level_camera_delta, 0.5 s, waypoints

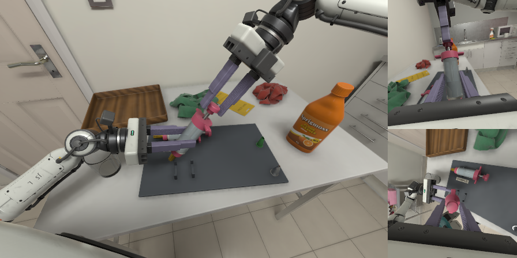R 50 223 302, -55 82 -15, 80 57 18, 46. L -14 317 284, 95 19 23, 24 -2 -97, 44. Base. Head 14 45. Camera 1360, 0 71 70, 100 0 0

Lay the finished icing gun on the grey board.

R511484503499500504505 L501501499500500501490 B500500500 E498500
